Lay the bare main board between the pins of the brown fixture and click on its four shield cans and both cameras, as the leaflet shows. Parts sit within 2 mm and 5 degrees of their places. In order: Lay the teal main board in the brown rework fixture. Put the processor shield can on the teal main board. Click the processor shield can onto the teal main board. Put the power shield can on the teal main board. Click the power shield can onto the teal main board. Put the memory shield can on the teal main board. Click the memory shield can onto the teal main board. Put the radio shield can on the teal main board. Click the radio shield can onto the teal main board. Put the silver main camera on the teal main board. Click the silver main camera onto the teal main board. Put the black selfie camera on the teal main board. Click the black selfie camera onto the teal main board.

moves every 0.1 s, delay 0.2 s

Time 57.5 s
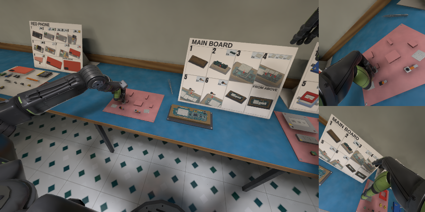C544 R597532336500600499527501596096t515488623i521606624m504606625r487607622l472604602e619529259 L455608370500600500473500404000t521456580i518455623m506457574r490460566l478461560e388568298 E516544

L499500507
L500500504
L500499502i499496501
L500491500i499495501
L500484499
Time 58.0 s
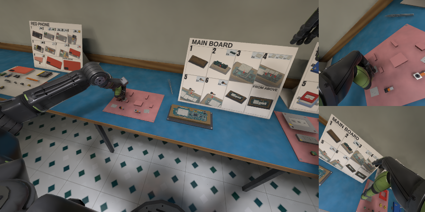C544 R597532336500600499527501596096t515488623i521606624m504606625r487607622l472604602e619529259 L455608375500600500473500404000t521456580i518454624m506457574r490460566l478461560e391569301 E516544

L501485499i499497501
L500491499i500498501
hold
Li500501500
Li500501500
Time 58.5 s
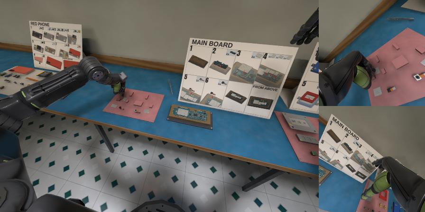C544 R597532336500600499527501596096t515488623i521606624m504606625r487607622l472604602e619529259 L455603375500600500473500404000t521456580i517452625m506457574r490460566l478461560e391567301 E516544

hold
L500498498
L498495495
L494493491
L490493485
L485495480
L484498478
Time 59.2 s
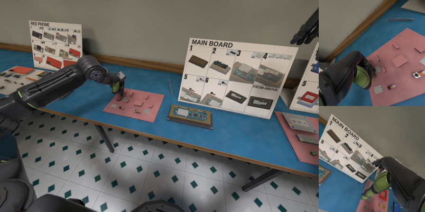C544 R597532336500600499527501596096t515488623i521606624m504606625r487607622l472604602e619529259 L454602373500600500473500404000t521456580i517452624m506457574r490460566l478461560e389566300 E516544

L485501479
L488502483
L492503488
L495503493
L498502497
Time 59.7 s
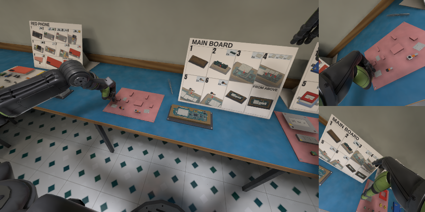C544 R597532336500600499527501596096t515488623i521606624m504606625r487607622l472604602e619529259 L446602363500600500473500404000t521456580i517452624m506457574r490460566l478461560e381562289 E516544

hold
hold
hold
L500503499
L500508498
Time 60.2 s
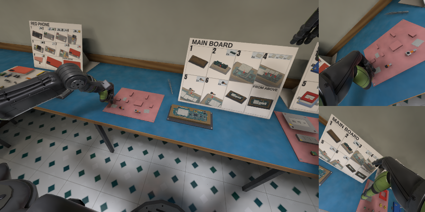C544 R597532336500600499527501596096t515488623i521606624m504606625r487607622l472604602e619529259 L444603361500600500473500404000t521456580i517452624m506457574r490460566l478461560e380561287 E516544

L500510498
L500509498
L500506498
L501503499
hold
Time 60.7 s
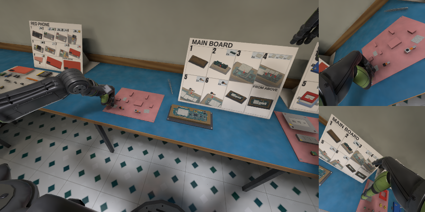C544 R597532336500600499527501596096t515488623i521606624m504606625r487607622l472604602e619529259 L444608361500600500473500404000t521456580i517452624m506457574r490460566l478461560e380562286 E516544

L500500500
L501501502
L501500505
L501500507
L502500508
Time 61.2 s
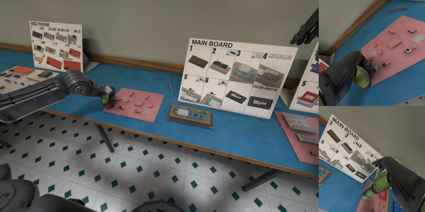C544 R597532336500600499527501596096t515488623i521606624m504606625r487607622l472604602e619529259 L444608362500600500473500404000t521456580i518455623m506457574r490460566l478461560e380562287 E516544

L502500505
L501498502i499496501
L500490500
L500483500
L500485499
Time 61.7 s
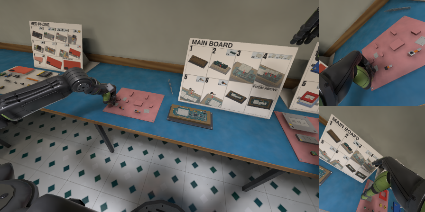C544 R597532336500600499527501596096t515488623i521606624m504606625r487607622l472604602e619529259 L445608365500600500473500404000t521456580i517453624m506457574r490460566l478461560e381564289 E516544

L500491499
L501495499
hold
hold
L500499499
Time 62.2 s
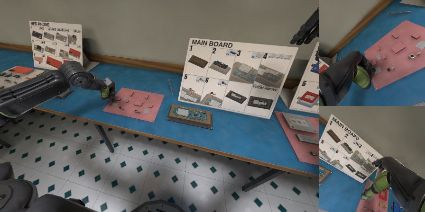C544 R597532336500600499527501596096t515488623i521606624m504606625r487607622l472604602e619529259 L445603365500600500473500404000t521456580i517452624m506457574r490460566l478461560e382563290 E516544

Li500502499
Lt500500508i499494502
Lt498508529i497474505
Lt496532542i498455502
Lt495550532i500457498l501500500
Lt497544513i501469495
Lt498526499
hold
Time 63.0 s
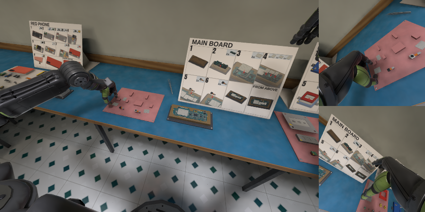C544 R597532336500600499527501596096t515488623i521606624m504606625r487607622l472604602e619529259 L445603365500600500473500404036t517486624i515412628m506457574r490460566l478461560e382563290 E516544

hold
hold
hold
L501498499500504500500t500487501i499507501
L501498500500510500500t500484500i499511502
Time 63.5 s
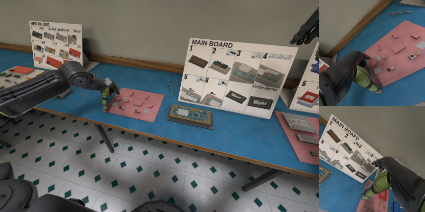C544 R597532336500600499527501596096t515488623i521606624m504606625r487607622l472604602e619529259 L445603365500600500473500404071t515512623i515395624m506457574r490460566l479461560e382563290 E516544

L501498501500517500500t500486497i500513500
L502500500500523500500t500489490i500512493
L502501500500528500500t501488484i500511488
L502502501501533500500t501490487i501511484e503501505
L502503501501535500500t501488492i501510489
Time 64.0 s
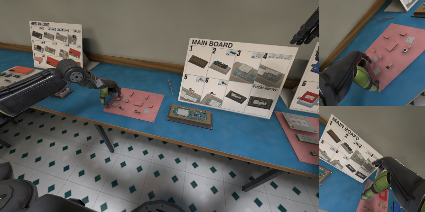C544 R597532336500600499527501596096t515488623i521606624m504606625r487607622l472604602e619529259 L446603365500600499445499416040t515490617i515414621m506457574r490460566l479461560e381563289 E516544

L501504500500536500500t501492497i502510495
L501504500500536500500t500496499i501504498m500500499l500500499
L501504500501536500500t500499500i500504500m500499500
L501503499501536500500m500500501
L501503499500535500500m500500501
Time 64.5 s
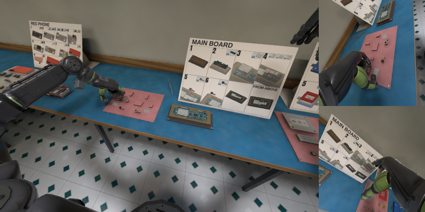C544 R597532336500600499527501596096t515488623i521606624m504606625r487607622l472604602e619529259 L446605366500600500405500469020t516477606i517428607m506457574r490460566l478461560e386566295 E516544

L501503499500530500500t500496498i501506498m500500499r500500499e521503522
L501503499500525500500t500499500i500500499m500500499r500500501l501500500
L500502499500519501500i500498500r500500501
L500501499500514501500t500502501m500500501
L500500499501508501500
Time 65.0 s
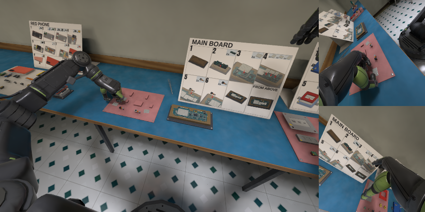C544 R597532336500600499527501596096t515488623i521606624m504606625r487607622l472604602e619529259 L447608366501600500403501525016t517475606i517432607m506456574r490460566l479461559e396569306 E516544

hold
L501499499500500500500
hold
hold
hold
L499502500500501500500
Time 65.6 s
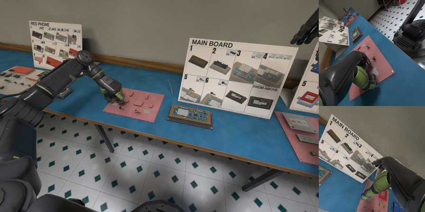C544 R597532336500600499527501596096t515488623i521606624m504606625r487607622l472604602e619529259 L447608366500600500406500534019t517477607i517430607m506456575r490460566l479461559e400570309 E516544

L499506500
L499508500500501501500
L500507500
L500504500
L500502499
L500501499
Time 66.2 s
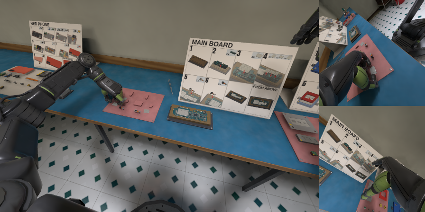C544 R597532336500600499527501596096t515488623i521606624m504606625r487607622l472604602e619529259 L446612366500600500407500536019t517477607i517430607m506456575r490460566l479461559e400571309 E516544

L500501499
hold
Li500500501
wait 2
Lt501495500i500505501
hold
L500498499i501505500
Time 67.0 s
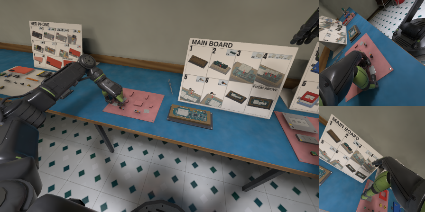C544 R597532336500600499527501596096t515488623i521606624m504606625r487607622l472604602e619529259 L446613366500600500407500536019t517477607i517430607m506456575r490460566l479461559e400571309 E516544

L500496499t500499500i500502500
L500494499t499500499i500502499m500500499r500500499
L500491499t500498498i501504498m500500497r500500497l500500498
L500489499t500495497i501506497
L500490499m500500497r500500497l501500497
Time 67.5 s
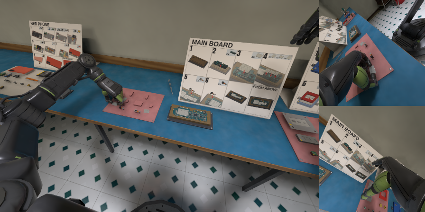C544 R597532336500600499527501596096t515488623i521606624m504606625r487607622l472604602e619529259 L446612366500600500407500536013t517473607i517434608m506456574r490460566l479461559e400571309 E516544

L500492499t500494498i501508497m500500497r500500497
L500494499m500500497r500500497l501499498
Lm500500497r500500497l500500498
hold
Lm500500497r500499497l500500498
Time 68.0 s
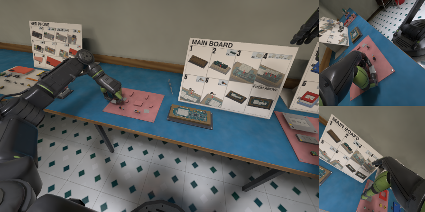C544 R597532336500600499527501596096t515488623i521606624m504606625r487607622l472604602e619529259 L446607366500600500407500536013t517473607i517434608m506456569r490460561l479460555e400569310 E516544

hold
Lm500500497r500499498l500499498
L504497498500498500500
L510493497500494500500m500499498r499499498l500499499
L518491495500490499500
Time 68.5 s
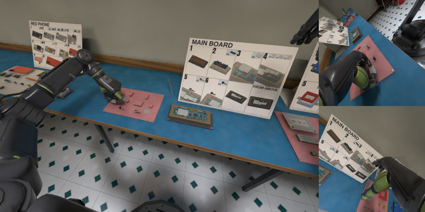C544 R597532336500600499527501596096t515488623i521606624m504606625r487607622l472604602e619529259 L446607366500600500407500535013t517473607i517434608m506456564r490459558l479460552e400569310 E516544

L527492493500486499500e493499494
L537493491500481500500e493499494
L545493489499476500500e495501495
L550495487499474499500e498501498
L552496487500473499500e502500502
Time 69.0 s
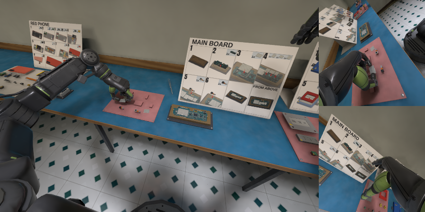C544 R597532336500600499527501596096t515488623i521606624m504606625r487607622l472604602e619529259 L461604363500600499400500509014t517473607i517434608m506455563r490458556l478459551e398569308 E516544

L552496487500473499500e508500507
L553497487499473498500
L552498487499473498500
L552498487500473499500
L552499487500473499500
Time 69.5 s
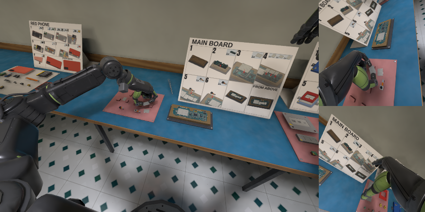C544 R597532336500600499527501596096t515488623i521606624m504606625r487607622l472604602e619529259 L489603356502600498409500459014t517473607i517434608m506455563r490458556l478459551e401569310 E516544

L551500487499473499500
L551501487499472499500
L551501488499472499500t500496499i500503500r500499499l500499499
L547502488500475499500t500500502i500501503m500501511r500502510l501502508
L540503489500479500500t500499502i500502503e553500509
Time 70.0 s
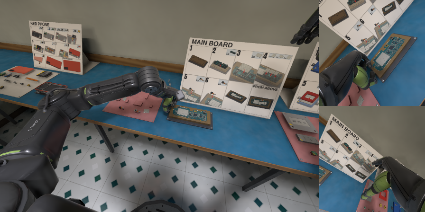C544 R597532336500600499527501596096t515488623i521606624m504606625r487607622l472604602e618529259 L518603349504600498441500419004t517467605i519442605m506455563r490458556l478459551e423572322 E516544

L531504492500483500500t500498502i500503502r500501508
L521504494500487500500t500496500i500505500l500500502
L512504496500492500500t500496500i500505500
L504502498t500496500
L500500499500499499500t500497500
